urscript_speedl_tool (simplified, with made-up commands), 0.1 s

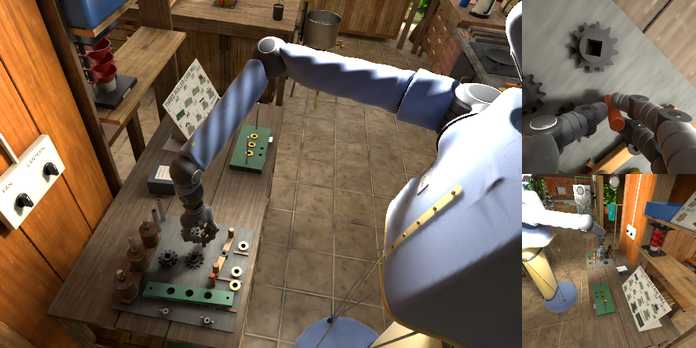R -138 1048 660, 7 100 3, 88 -7 48, 1, tips 0 -12 176, 15 10 178, -15 12 178. Base. Camera 1116, 5 73 69, 100 -7 0

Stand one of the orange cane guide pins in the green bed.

speedl(in_tool([0.005, 0.008, -0.073, 0.00, 0.00, 0.00]), a=5)
rq_move(255)
set_thumb([0.000, 0.000, 0.000])
set_index([0.000, 0.000, 0.000])
set_middle([0.000, 0.000, 0.000])
set_base([0.000, 0.000, 0.00])
